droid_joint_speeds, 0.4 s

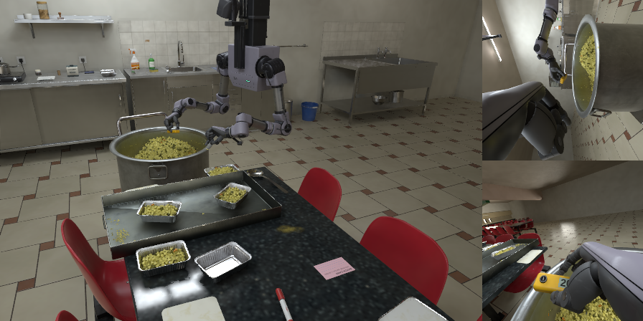R joints -11 16 121 43 -54 28, 463 -202 924, 18 71 -68, 98 -16 9, 15, tips 16 24 125, 22 64 125, 5 45 63, -12 43 55, -28 41 50. L joints -12 9 126 67 -65 -108, 439 126 933, 77 -31 -57, 18 95 -27, 0, tips 21 -44 80, 20 -47 124, 5 -43 75, -11 -40 66, -27 -38 60. Torso joints 497. Base. Camera 1424 1615 1599, -59 -71 -40, -77 63 1

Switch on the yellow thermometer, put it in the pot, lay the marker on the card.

[0.00, 0.26, -0.42, 0.04, 0.40, -0.02, 1.00, 0.000, 0.000, 0.000, 0.000, 0.000, 0.000, 0.000, 0.000, 0.000, 0.000, 0.000, 0.000, 0.000, 0.000, 0.000, 0.00, 0.00, 0.00, 0.00, 0.00, 0.00, 1.00, 0.000, 0.000, 0.000, 0.000, 0.000, 0.000, 0.000, 0.000, 0.000, 0.000, 0.000, 0.000, 0.000, 0.000, 0.000, 0.000, -0.001, -0.001, -0.001]
